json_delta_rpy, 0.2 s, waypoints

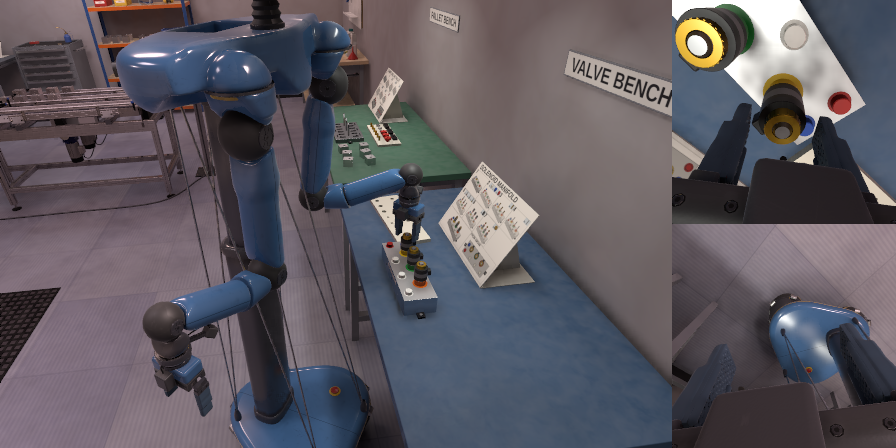R 43 -514 152, 0 0 -100, -99 12 0, 94. L 311 305 138, -1 1 -100, -95 33 1, 56. Base. Camera 604 -958 959, -34 78 -52, 92 38 -3

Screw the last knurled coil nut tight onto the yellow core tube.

{"right": {"position": {"x": 0.2, "y": 0.4, "z": -0.1}}, "left": {"position": {"x": 0.1, "y": 0.1, "z": -11.0}, "rotation": {"roll": 0.3, "pitch": -0.3, "yaw": 0.3}}, "base": {"forward": 0.9, "left": 0.0, "turn_left": 0.0}}
